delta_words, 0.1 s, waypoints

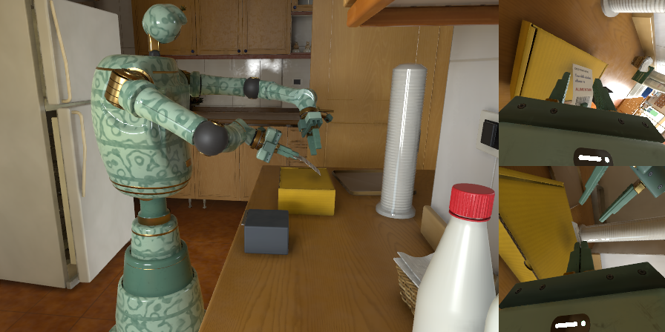R 155 288 1253, 92 39 -1, 39 -92 -3, 0. L 235 276 1304, 11 80 -59, 14 -60 -79, 44. Base. Camera 451, 0 25 97, 100 0 0

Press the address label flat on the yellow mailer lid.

R down 15 away 1 tipaway 0 open 4 L left 1 down 5 near 14 ccw 1 B500500500
